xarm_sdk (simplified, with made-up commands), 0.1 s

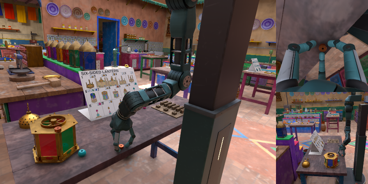R 166 210 16, 0 0 -100, -100 -6 0, 39, tips 0 -28 153, 24 14 152, -24 14 153. Base. Camera -350 598 466, 70 -65 -29, -66 -75 6
arm.set_servo_cartesian([166.4, 209.5, 16.0, 180.0, 0.0, -86.8])
arm.set_gripper_position(222)
arm.move_thumb(0.0, -27.7, 152.5)
arm.move_index(23.9, 13.8, 152.1)
arm.move_middle(-23.9, 13.8, 152.6)
base.move(0.0, 0.0, 0.0)

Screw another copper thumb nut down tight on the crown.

arm.set_servo_cartesian([166.5, 209.5, 15.7, 180.0, 0.0, -86.8])
arm.set_gripper_position(212)
arm.move_thumb(0.0, -25.3, 152.5)
arm.move_index(22.0, 12.7, 152.1)
arm.move_middle(-21.4, 12.4, 152.6)
base.move(0.1, 0.0, 0.0)
